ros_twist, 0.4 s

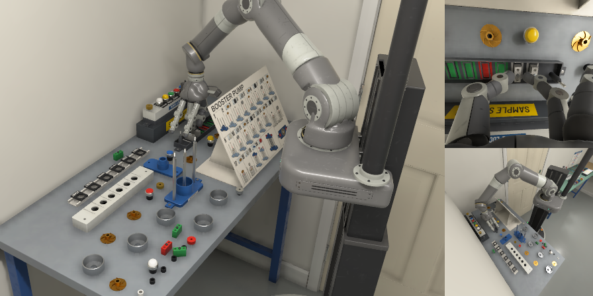R 511 -420 920, -6 10 -99, 33 94 7, 15, tips 0 -20 176, 30 122 159, 0 18 178, -30 121 161. Base. Camera 140 1292 1903, 13 -84 -53, -98 -19 6

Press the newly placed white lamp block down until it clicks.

twist: {linear: {x: 0.008, y: -0.001, z: -0.001}, angular: {x: -0.05, y: -0.18, z: 0.00}}
gripper: {position: 0.000}
thumb: {thumb_x: 0.000, thumb_y: 0.012, thumb_z: 0.000}
index: {index_x: 0.000, index_y: 0.000, index_z: 0.000}
middle: {middle_x: 0.000, middle_y: -0.015, middle_z: 0.000}
ring: {ring_x: 0.000, ring_y: 0.000, ring_z: 0.000}
cmd_vel: {linear: {x: 0.000, y: 0.000}, angular: {z: 0.000}}
